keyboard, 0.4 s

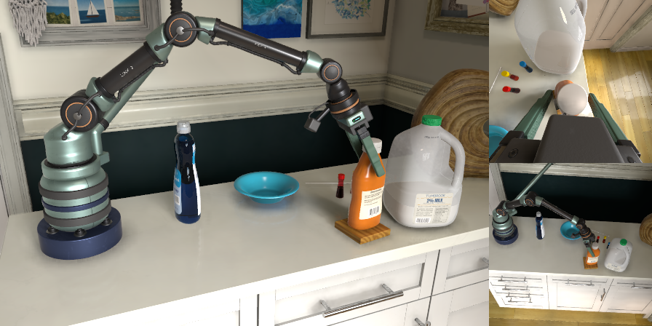R 279 357 923, 46 89 3, 16 -6 -99, 71. Camera 522, 0 36 93, 100 0 0

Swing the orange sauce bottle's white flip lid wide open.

> a2 r33 w1 i3 e3 l15 x6
